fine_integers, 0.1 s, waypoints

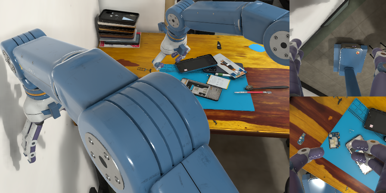R 779 -241 900, 28 -10 -95, -8 -99 9, 45, tips 0 -32 130, 12 30 130, -12 30 130. L 659 225 1000, 0 0 -100, 0 -100 0, 126, tips 0 75 145, 12 -74 147, -12 -74 147. Camera 220 331 1533, 54 -45 -71, -65 -76 -1
77875,-24121,89998,30113,-1030,4429,4489,0,-3159,12950,1151,3040,13043,-1152,3041,13043,65910,22467,100013,31407,-13,-61,12610,0,7515,14544,1152,-7409,14653,-1151,-7409,14653

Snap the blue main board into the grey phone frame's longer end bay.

77936,-24119,85998,30119,-1050,4470,4519,0,-3227,13018,1152,3068,13052,-1152,3068,13052,65969,22469,96013,31408,-14,-30,12610,0,7515,14544,1152,-7409,14653,-1152,-7409,14653
